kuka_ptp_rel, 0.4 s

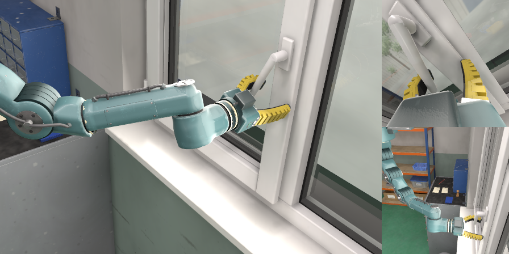R joints 38 47 -7 64 74 -41 -43, 656 -339 1367, 100 3 1, 3 -90 -44, 67. Torso joints 631. Base. Camera -73 -939 1857, 54 65 -53, 79 -62 4

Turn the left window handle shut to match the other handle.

PTP_REL {A1 3.03, A2 9.53, A3 -3.19, A4 -12.21, A5 7.56, A6 -1.72, A7 -25.06}
GRIP(59.7)
